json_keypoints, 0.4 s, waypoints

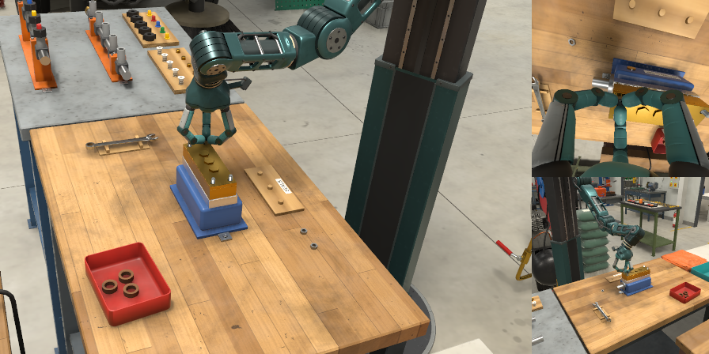R 500 -233 120, 0 0 -100, 78 63 0, 9, tips 0 -13 136, 10 6 136, -11 6 136. Base. Camera 1417 469 807, -72 -43 -55, -56 82 9
{"arm": {"points": [500.0, -233.1, 240.1, 488.9, -241.6, 120.0, 511.1, -223.6, 120.1], "thumb": [0.0, -13.2, 135.5], "index": [10.3, 5.9, 136.0], "middle": [-11.0, 6.3, 135.8]}, "base": [0.0, 0.0, 0.000]}

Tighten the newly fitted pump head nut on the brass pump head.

{"arm": {"points": [500.7, -233.4, 238.9, 496.0, -249.6, 118.8, 504.5, -216.0, 119.0], "thumb": [0.0, -16.2, 135.5], "index": [13.3, 6.9, 136.0], "middle": [-13.9, 7.3, 135.8]}}
